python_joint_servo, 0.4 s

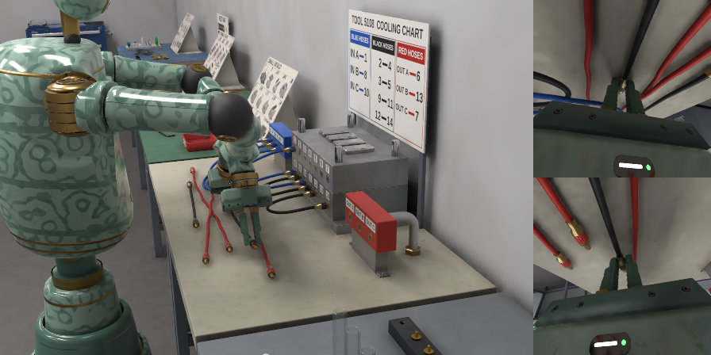R joints 95 28 -120 108 -138 106 -40, 409 -215 40, 0 -44 -90, 100 0 1, 14. L joints 88 7 -115 90 -134 108 -38, 410 82 16, 0 42 -91, -100 0 0, 14. Torso joints 357. Base. Camera 129 -1578 656, 22 92 -32, 97 -24 -4
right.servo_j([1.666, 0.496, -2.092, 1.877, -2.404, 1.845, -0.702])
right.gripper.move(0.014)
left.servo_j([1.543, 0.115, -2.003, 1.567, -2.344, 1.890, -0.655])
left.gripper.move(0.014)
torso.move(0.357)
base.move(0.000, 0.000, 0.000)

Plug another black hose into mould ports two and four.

right.servo_j([1.687, 0.479, -2.097, 1.875, -2.400, 1.841, -0.746])
right.gripper.move(0.000)
left.servo_j([1.661, 0.132, -1.980, 1.678, -2.295, 1.943, -0.696])
left.gripper.move(0.000)
